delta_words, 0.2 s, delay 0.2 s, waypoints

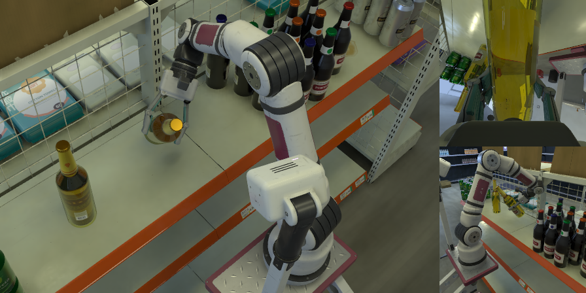R -76 1046 822, -29 61 -73, 94 31 -11, 69. Camera 1189, 5 80 60, 100 -6 0

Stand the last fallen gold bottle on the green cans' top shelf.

R left 39 up 8 near 34 tipnear 14 cw 10 tipright 1 close 17
